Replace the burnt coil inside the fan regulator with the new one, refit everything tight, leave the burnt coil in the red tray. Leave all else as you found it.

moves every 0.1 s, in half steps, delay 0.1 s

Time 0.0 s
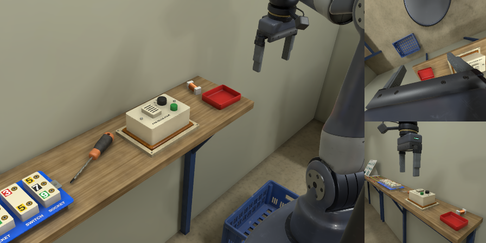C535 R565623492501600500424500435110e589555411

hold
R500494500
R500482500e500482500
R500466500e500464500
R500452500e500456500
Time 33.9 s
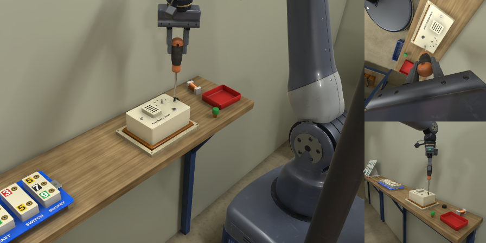C535 R501624507500600503401500483031e555542444

R504508502502380499500
R504508502502378499500
R504508502502380499500
R503508500503378498500
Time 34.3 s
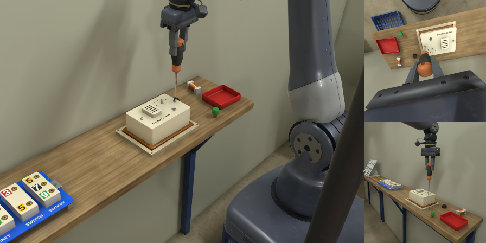C535 R502624507497600502450500413031e556541444

R501506502503378498500
R501506502503378498500
R502508503502380499500
R502506503502382499500
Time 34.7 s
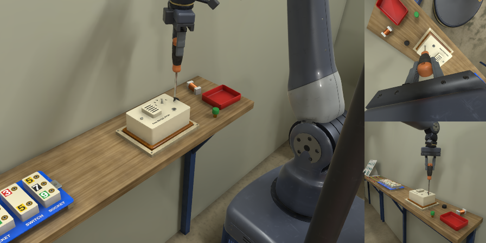C535 R502624507497600499537501407031e556542445

R501506502503380500500
R501506502503378500500
R500508500503386500500
R500508500502428499500
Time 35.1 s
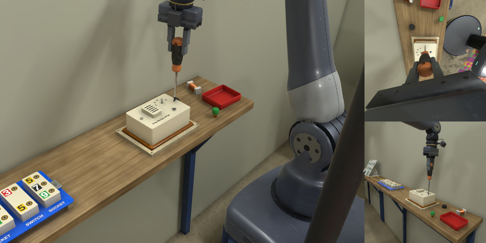C535 R502624508498600497595501469031e555542446

R500508500502472499500
hold
hold
R503498500
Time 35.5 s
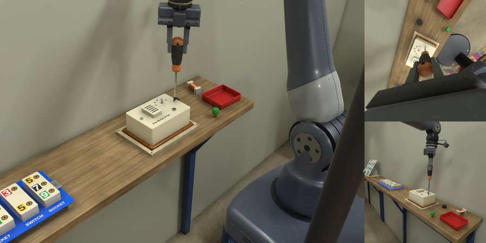C535 R501624508499600497600501501031e554543447

R503490500500508500500
R503488500500550500500
R503492500500594500500
R503498498500612500500
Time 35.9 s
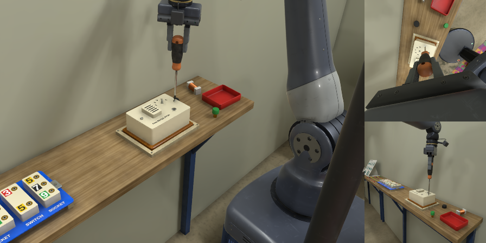C535 R502623508499600498597501475031e555543446

R503498498500616500500
R503498498498620501500
R502498499498618501500
R502498499498618501500
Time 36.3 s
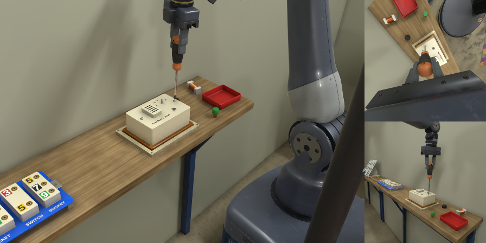C535 R502623508497600500543501410031e556542445

R500498497497618500500
R502498496497620500500
R500500497500620500500
R502500499500618500500
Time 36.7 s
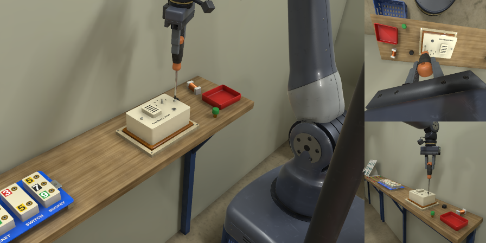C535 R502622507498600501468500405031e556541444

R502498499498618501500
R500498500498620501500
R500498500498620501500
R500500500498618501500
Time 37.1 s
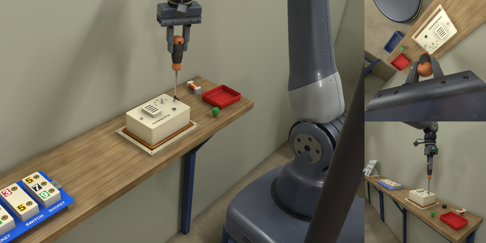C535 R501622507500600503403501475031e556541444

R502498499498618501500
R502498499500620500500
R500498500499620498500
R500500500498620501500
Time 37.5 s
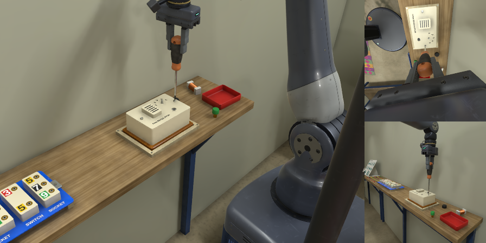C535 R501622507502600502420501560031e555542445

R501500502498618501500
R503498500498620501500
R501500502500612500500
R503506500500570500500
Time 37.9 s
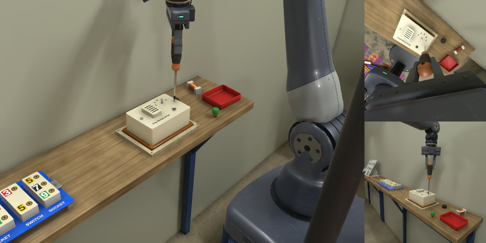C535 R501623508502600499495501600031e554543446

R503512500500516500500
R502510499500456500500
R502506499502408499500
R502506499502384499500
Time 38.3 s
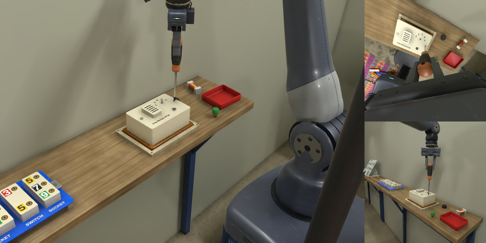C535 R501624508503600500492501600031e554543446

R503506498500378500500
R503506498500378500500
R503506498502380499500
R503506498502378499500
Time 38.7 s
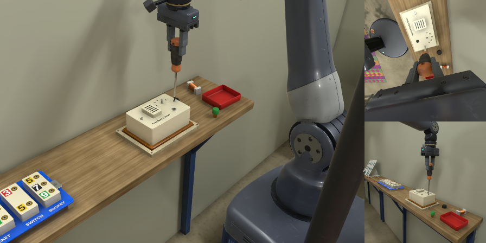C535 R501624507502600502425500566031e554542445

R504506499502378499500
R504506499502378499500
R504506502500378497500
R504506502500378497500
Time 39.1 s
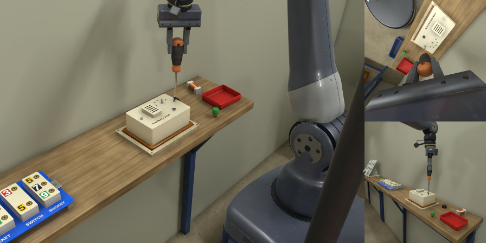C535 R501624507499600503404500472031e555541444

R504506502502380499500
R503506500502378499500
R503506500503380498500
R503506500503380498500
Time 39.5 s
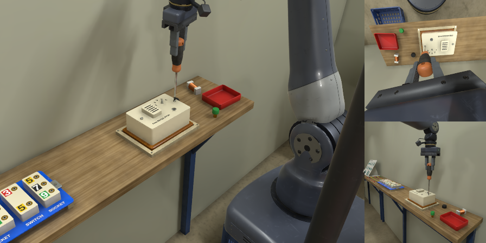C535 R502624507497600501461500408031e556541444

R504506502502378499500
R502506503502378499500
R501506502502378499500
R501506502504378499500
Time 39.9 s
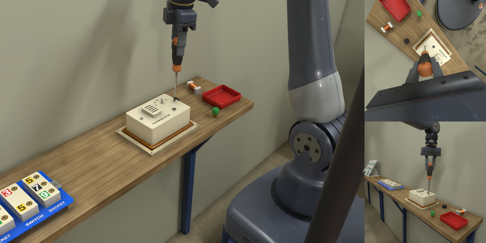C535 R502624508497600499536500407031e556542445

R501506502503380500500
R501506502503376500500
R501506502503388500500
R500506500502428499500
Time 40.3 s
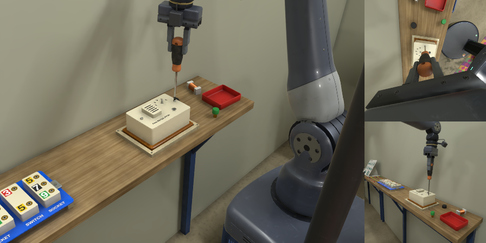C535 R502624508498600497595501470031e555542446

hold
hold
hold
R503496500
R503490500500506500500
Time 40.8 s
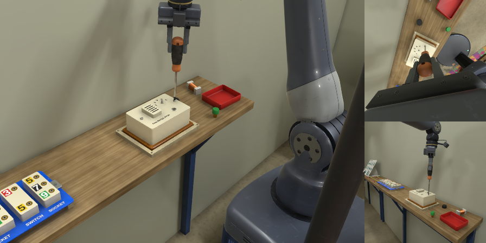C535 R501624508499600497600501500031e554543447

R503488500500548500500
R502494499500592500500
R503498498500612500500
R503498498500616500500
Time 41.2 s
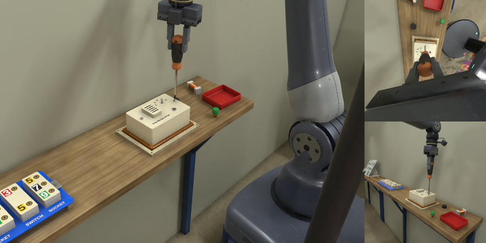C535 R502622508499600498594501466031e555542446

R503498498498620501500
R502498499498618501500
R502498499498618501500
R502498496497618500500
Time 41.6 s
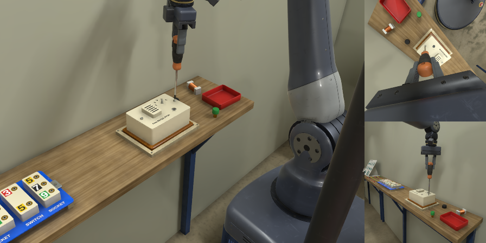C535 R502622508497600500523501403031e556542445

R502500496497620500500
R502500499500618500500
R502498499500620500500
R500498497498620501500
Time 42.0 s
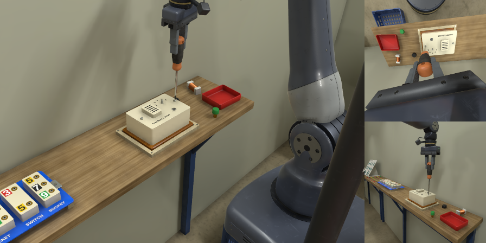C535 R502622507498600502449501414031e556541444

R500498500498620501500
R500498500498618501500
R500500500498618501500
R500500500497620500500
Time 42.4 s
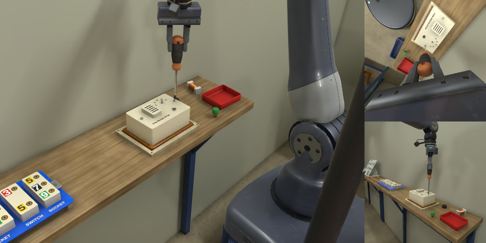C535 R501622507500600503400500497031e555541444

R500498500499618498500
R500498500500620500500
R503498500500620500500
R503498500498618501500
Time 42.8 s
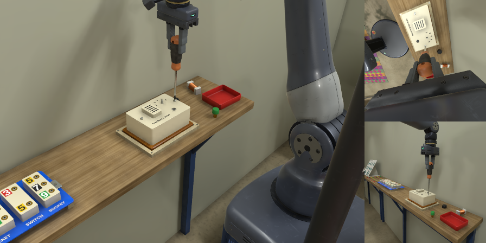C535 R501622507502600501427501568031e554542445

R501498502498618501500
R501500502500612500500
R503508500500572500500
R502514499500518500500
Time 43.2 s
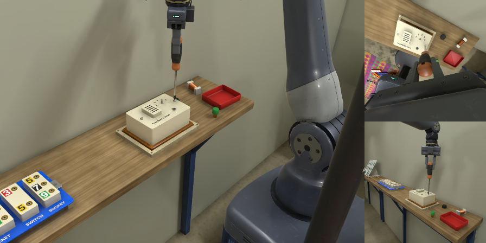C535 R501623508503600499511501599031e554543446

R502510499500456500500
R502508499500406500500
R502506499500386500500
R503506498502380499500
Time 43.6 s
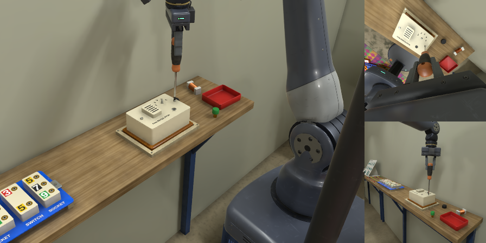C535 R501624508503600500481501598031e554543446

R503506498503380500500
R503506498502378499500
R503506500502378499500
R504506499502378499500
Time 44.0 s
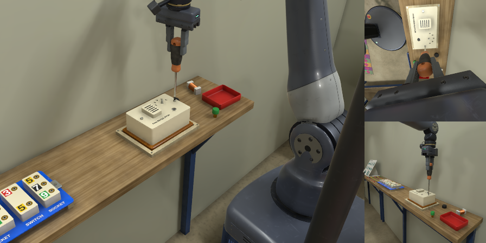C535 R501624507501600503407500538031e555542445

R504506499502378499500
R503506500502380499500
R504506502500380497500
R504506502502380499500
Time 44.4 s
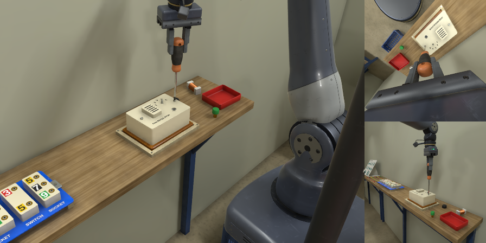C535 R501624507499600503413500452031e556541444

R504506502502380499500
R503506500503378498500
R503506500503378498500
R502506503503378498500
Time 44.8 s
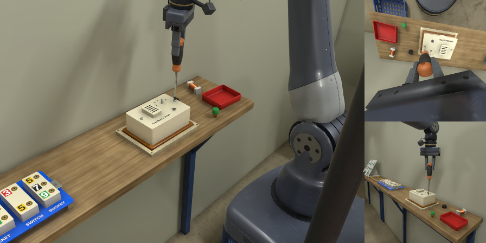C535 R502624507497600501471500404031e556541444

R502506503502378499500
R502506503502382499500
R501506502504378499500
R501506502504376499500
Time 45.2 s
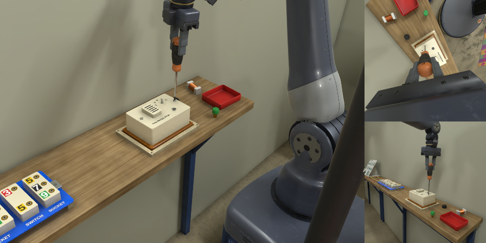C535 R502624508497600498555500417031e556542446

R501506502503378500500
R501506502503388500500
R500506500503428500500
R500506500502472499500
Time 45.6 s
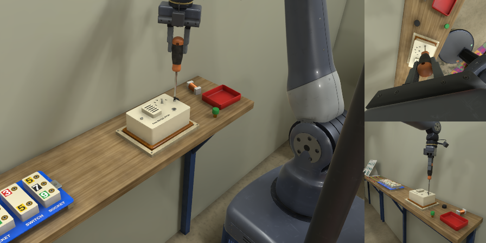C535 R502624508499600497599501489031e555543446

hold
hold
R501496502
R503490500500506500500
R503488500500548500500
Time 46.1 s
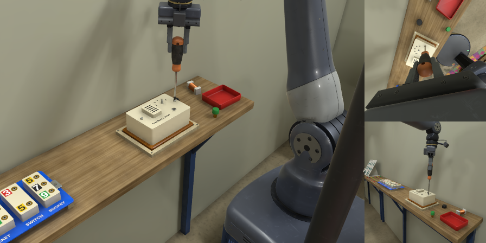C535 R501623508499600497600501500031e554543447

R503494498500594500500
R503498498500614500500
R503498498500618500500
R502498499498618501500
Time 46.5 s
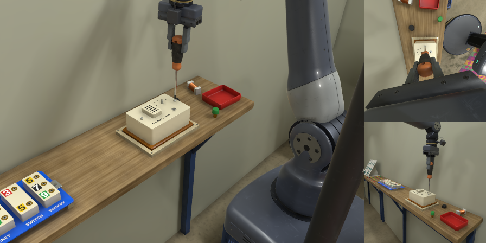C535 R502622508498600498590501456031e555542446

R502498499498620501500
R502498499498618501500
R502498496500620500500
R502498496497620500500
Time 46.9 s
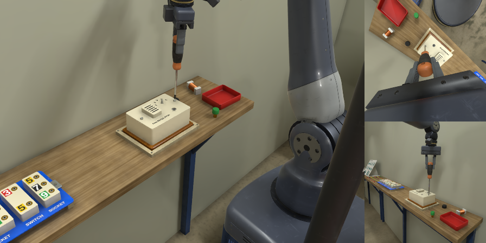C535 R502622508497600501512501401031e556541444

R502498499497618500500
R500500500498618501500
R502500499500618500500
R502498499500618500500
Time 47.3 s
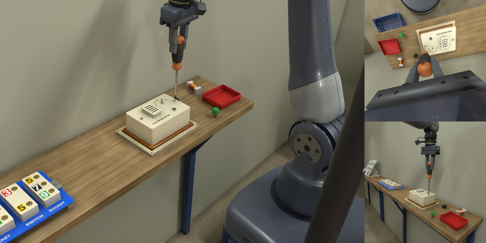C535 R502622507499600502430501428031e556541444

R500498500498620501500
R500498500498620501500
R500500500498618501500
R500500500498620501500
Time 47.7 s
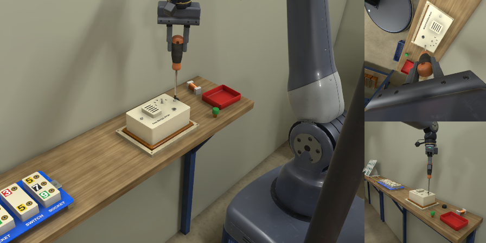C535 R501622507501600502400501508031e555542444

R500498500498618501500
R503498500500618500500
R503498500499618498500
R501498502498618501500
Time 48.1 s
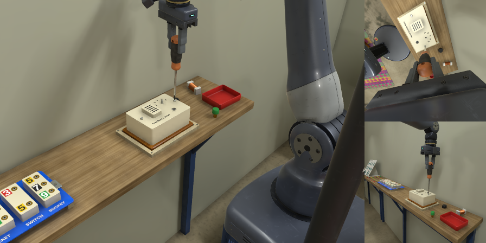C535 R501622507502600501444500583031e554542445

R501500502498610501500
R503506500500570500500
R502514499500518500500
R500510497500454500500
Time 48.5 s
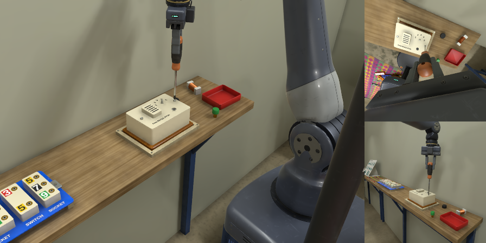C535 R501623508502600499514501599031e554543446

R500508497502406499500
R502506499502384499500
R503506498500382500500
R504506499500380500500
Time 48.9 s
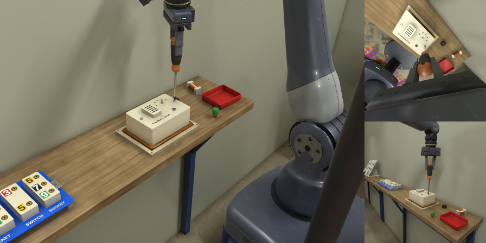C535 R501624507503600501470500595031e554543446

R503506498500378500500
R503506498502380499500
R504506499502378499500
R504506499502378499500
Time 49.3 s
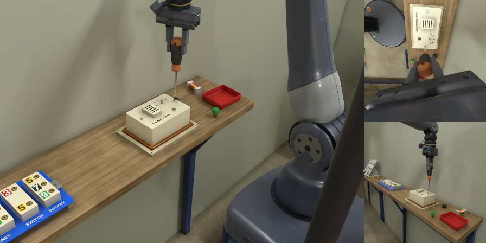C535 R501624507501600503404500527031e555542444

R503506500502378499500
R503506500502378499500
R504506502502378499500
R504506502502378499500
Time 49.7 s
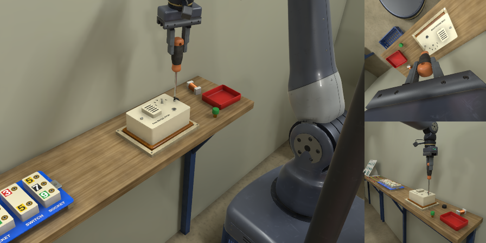C535 R502624507498600503418500443031e556541444

R504506502502380499500
R501506502503378498500
R501506502503378498500
R501506502503378498500
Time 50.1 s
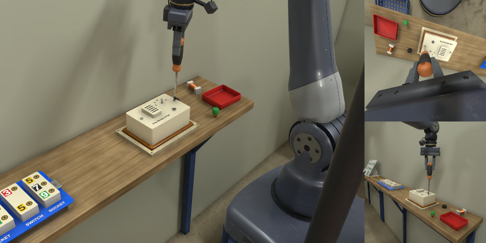C535 R502624507497600501481500402031e556541445

R502506503502378499500
R502506503503378500500
R501506502503380500500
R501506502504380499500
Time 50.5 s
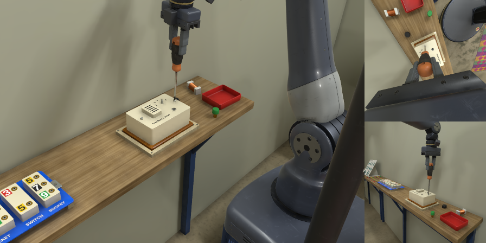C535 R502623508497600498573501432031e555542446

R500506500503388500500
R501506502503428500500
hold
R501506502502494499500
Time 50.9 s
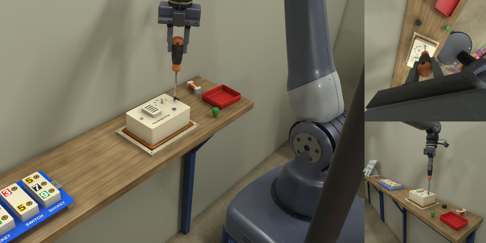C535 R502623508499600497600501495031e555543447

hold
hold
R503498500
R503490500503506500500
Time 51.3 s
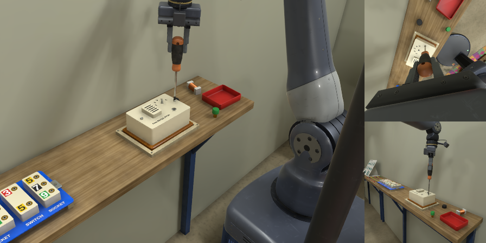C535 R501623508499600497600501501031e554543447

R503488500500548500500
R502492499500594500500
R503498498500616500500
R503498498500616500500
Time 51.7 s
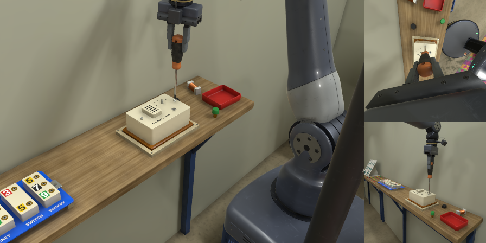C535 R502622508498600498590501456031e555542446

R503498498498618501500
R502498499498618501500
R502498499498618501500
R502500499497620500500
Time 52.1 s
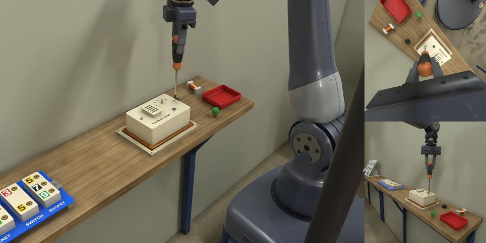C535 R502622508497600500534501406031e556541445

R502500496497618500500
R500500497498618501500
R500498497500618500500
R502498499500620500500
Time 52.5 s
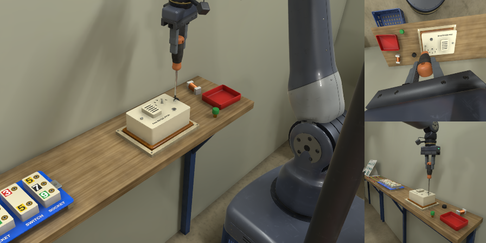C535 R502622507498600502439501420031e556541444

R502498499498620501500
R500498500498618501500
R500498500498618501500
R500500500498620501500
